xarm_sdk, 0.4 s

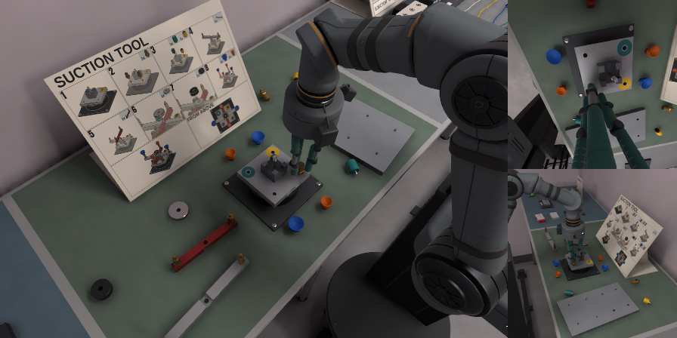R 177 -370 87, 1 0 -100, 54 -84 1, 22. Camera 550 -136 675, -41 -41 -82, -71 70 0
arm.set_servo_cartesian([177.4, -369.6, 86.6, 179.6, -0.2, 32.9])
arm.set_gripper_position(144)

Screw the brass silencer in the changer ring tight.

arm.set_servo_cartesian([177.6, -369.4, 86.7, 179.6, -0.1, 32.6])
arm.set_gripper_position(64)
